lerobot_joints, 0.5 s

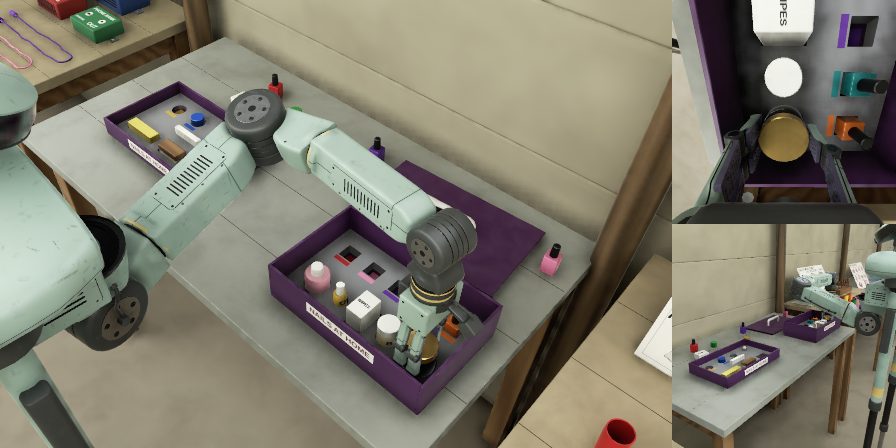R joints -13 107 85 105 72 91 -6, 583 -317 65, 0 0 -100, 100 5 0, 54. Torso joints 573. Base. Camera 96 -632 914, 48 51 -71, 73 -68 1
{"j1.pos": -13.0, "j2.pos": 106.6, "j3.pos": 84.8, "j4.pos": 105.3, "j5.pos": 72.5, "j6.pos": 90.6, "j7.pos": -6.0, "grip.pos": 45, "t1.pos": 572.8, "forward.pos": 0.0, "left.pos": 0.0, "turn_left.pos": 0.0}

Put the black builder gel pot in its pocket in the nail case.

{"j1.pos": -13.0, "j2.pos": 105.8, "j3.pos": 85.9, "j4.pos": 105.8, "j5.pos": 73.5, "j6.pos": 89.6, "j7.pos": -6.2, "grip.pos": 41, "t1.pos": 572.9, "forward.pos": -0.2, "left.pos": -0.1, "turn_left.pos": 0.0}
